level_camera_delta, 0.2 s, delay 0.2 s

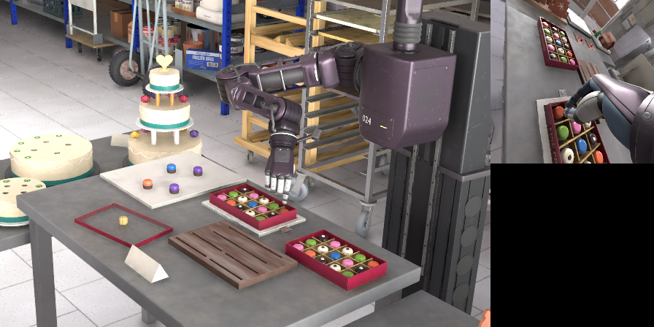R 114 772 1727, 0 100 0, -10 0 -99, 0, tips 13 31 104, 14 48 105, 5 37 62, -8 34 56, -18 33 50. Base. Camera 828, 1 37 93, 100 -3 0

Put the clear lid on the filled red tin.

R501521501500500500500t500500500i500500500m500500500l500500500
